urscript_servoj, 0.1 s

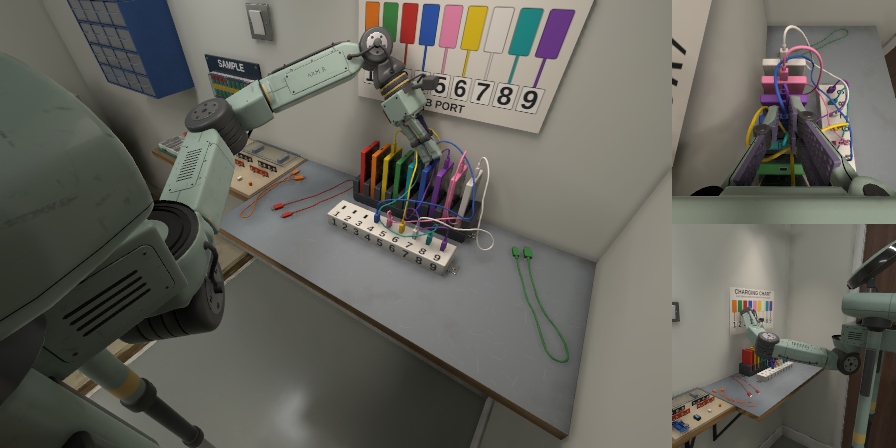R joints -46 99 75 82 -128 -80 -130, 791 -113 188, 1 -65 -76, -100 -1 -1, 11. Torso joints 585. Base. Camera 168 -330 534, 58 47 -66, 60 -80 -4
servoj([-0.8035, 1.7335, 1.3065, 1.4281, -2.2361, -1.3897, -2.2701])
rq_move(231)
set_torso([0.585])
set_base([0.000, 0.000, 0.0000])

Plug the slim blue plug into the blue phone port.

servoj([-0.7996, 1.7358, 1.3081, 1.4265, -2.2331, -1.3941, -2.2746])
rq_move(199)
